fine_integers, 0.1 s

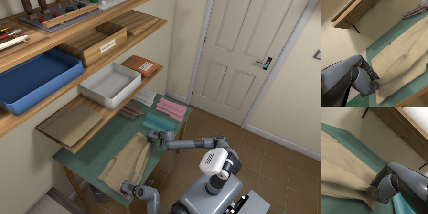R 653 -154 56, 26 8 -96, 92 29 27, 0, tips 17 30 123, 23 46 123, 6 48 125, -13 48 121. L 453 200 64, 21 6 -98, -93 -30 -22, 0, tips 15 -31 123, 23 -46 124, 6 -47 124, -13 -48 121. Base. Camera -28 474 1365, 48 -51 -71, -68 -73 7
65273,-15374,5554,17423,23881,3241,3,1713,3035,12289,2336,4578,12332,560,4799,12493,-1262,4780,12134,45252,19988,6361,-23936,17463,-1995,0,1548,-3141,12288,2341,-4626,12350,560,-4655,12418,-1263,-4765,12051,0,0,0

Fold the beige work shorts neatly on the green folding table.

66611,-14975,7859,17072,23394,4161,0,2113,6229,10960,2246,2893,11472,560,3762,11893,-1266,4820,12132,47098,20525,10110,-23271,16977,-2827,0,2055,-6339,10887,2237,-2880,11514,560,-3792,11878,-1263,-4791,12048,-19,0,2
